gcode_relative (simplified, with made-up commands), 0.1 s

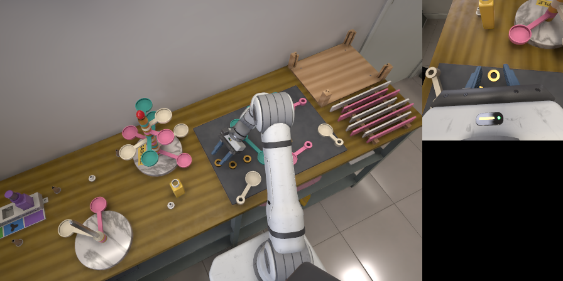R 533 -7 74, -12 70 -70, 99 17 0, 48. Base. Camera 33 199 1193, 46 -17 -87, -42 -91 -5

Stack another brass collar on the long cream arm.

G91 G1 X0.7 Y-0.1 Z-3.5
